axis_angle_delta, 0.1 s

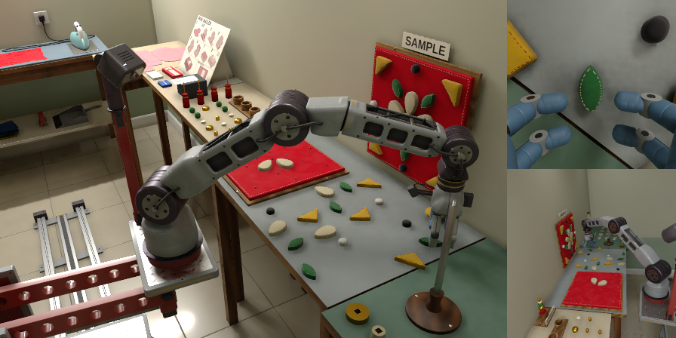R 920 -399 22, -1 0 -100, 64 77 -1, 42, tips 18 -29 131, 18 29 131, -18 28 130, -18 -28 131. Base. Camera 206 -1093 756, 28 82 -50, 93 -35 -5

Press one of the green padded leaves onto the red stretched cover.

position: 0.0 0.0 0.0; rotation: -0.78 -0.44 -0.44 0.1; gripper: 4.2; thumb: 0.0 0.0 0.0; index: 0.0 -0.1 0.0; middle: 0.0 0.0 -0.1; ring: 0.0 0.0 -0.1
